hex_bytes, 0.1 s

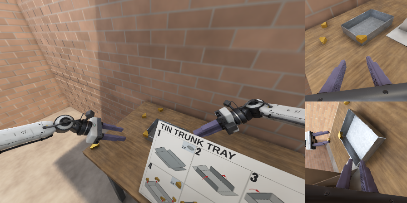R 221 417 352, -79 61 1, 61 79 0, 20. L -168 461 391, 72 62 33, 42 0 -91, 57. Base. Camera 531, 0 54 84, 100 0 0

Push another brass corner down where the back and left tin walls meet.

800800800800800800D7D7277AE73084D8017C28D2800800800
